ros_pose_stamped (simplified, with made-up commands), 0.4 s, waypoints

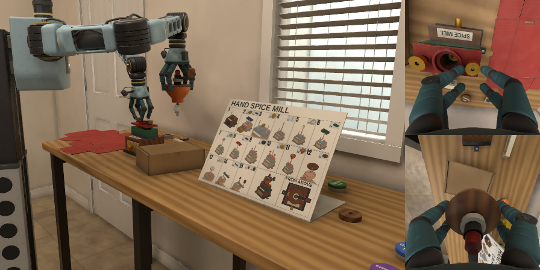R 490 -157 302, 0 0 -100, 92 39 0, 76, tips 19 -45 131, 19 47 131, -19 47 131, -19 -45 131. L 406 142 153, 7 4 -100, -49 87 0, 27, tips 19 22 131, 19 -21 131, -19 -21 131, -19 22 131. Base. Camera 158 -1412 406, 32 92 -21, 95 -32 1
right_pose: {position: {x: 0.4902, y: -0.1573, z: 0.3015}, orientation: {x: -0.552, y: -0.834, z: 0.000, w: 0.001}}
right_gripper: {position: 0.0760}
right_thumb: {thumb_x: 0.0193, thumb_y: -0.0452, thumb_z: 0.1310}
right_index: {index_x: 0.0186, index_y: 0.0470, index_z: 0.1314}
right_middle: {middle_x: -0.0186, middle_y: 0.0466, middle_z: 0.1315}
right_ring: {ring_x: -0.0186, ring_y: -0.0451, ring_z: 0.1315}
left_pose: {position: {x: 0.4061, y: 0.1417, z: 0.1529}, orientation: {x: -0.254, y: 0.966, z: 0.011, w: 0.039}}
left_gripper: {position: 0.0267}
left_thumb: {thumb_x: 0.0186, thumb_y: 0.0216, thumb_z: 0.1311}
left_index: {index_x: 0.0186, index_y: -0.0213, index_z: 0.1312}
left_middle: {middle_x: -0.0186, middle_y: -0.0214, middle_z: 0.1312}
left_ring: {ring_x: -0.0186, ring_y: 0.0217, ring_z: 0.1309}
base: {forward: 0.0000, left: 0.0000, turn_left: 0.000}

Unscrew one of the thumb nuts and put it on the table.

right_pose: {position: {x: 0.4898, y: -0.1571, z: 0.3029}, orientation: {x: -0.552, y: -0.834, z: 0.001, w: 0.000}}
right_gripper: {position: 0.0614}
right_thumb: {thumb_x: 0.0186, thumb_y: -0.0177, thumb_z: 0.1272}
right_index: {index_x: 0.0206, index_y: 0.0030, index_z: 0.1224}
right_middle: {middle_x: -0.0166, middle_y: 0.0026, middle_z: 0.1225}
right_ring: {ring_x: -0.0166, ring_y: -0.0041, ring_z: 0.1235}
left_pose: {position: {x: 0.3977, y: 0.1495, z: 0.1526}, orientation: {x: -0.534, y: 0.844, z: 0.023, w: 0.033}}
left_gripper: {position: 0.0069}
left_thumb: {thumb_x: 0.0186, thumb_y: 0.0136, thumb_z: 0.1294}
left_index: {index_x: 0.0186, index_y: -0.0109, index_z: 0.1285}
left_middle: {middle_x: -0.0186, middle_y: -0.0105, middle_z: 0.1282}
left_ring: {ring_x: -0.0186, ring_y: 0.0124, ring_z: 0.1288}
base: {forward: 0.0001, left: 0.0002, turn_left: 0.000}
